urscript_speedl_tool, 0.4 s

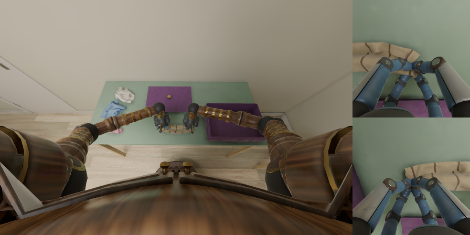R 116 942 409, 0 100 0, -70 0 71, 5, tips 0 -12 180, 12 -1 179, -1 13 180, -13 0 180. L -113 943 413, 0 100 -1, -71 0 -71, 6, tips 0 14 175, 13 1 173, 0 -12 173, -13 1 173. Base. Head 0 62. Camera 1786, 0 89 47, 100 0 0

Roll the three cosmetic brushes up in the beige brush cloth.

speedl(in_tool([0.000, -0.001, -0.008, 0.00, 0.00, 0.00]), a=5) # right
rq_move(255) # right
set_thumb([0.000, 0.000, 0.000]) # right
set_index([0.000, 0.000, 0.000]) # right
set_middle([0.000, 0.000, 0.000]) # right
set_ring([0.000, 0.000, 0.000]) # right
speedl(in_tool([0.001, 0.000, -0.009, 0.00, 0.00, 0.00]), a=5) # left
rq_move(254) # left
set_thumb([0.000, 0.000, 0.000]) # left
set_index([0.000, 0.000, 0.000]) # left
set_middle([0.000, 0.000, 0.000]) # left
set_ring([0.000, 0.000, 0.000]) # left
set_base([0.000, 0.000, 0.000])
set_head([0.00, 0.00])
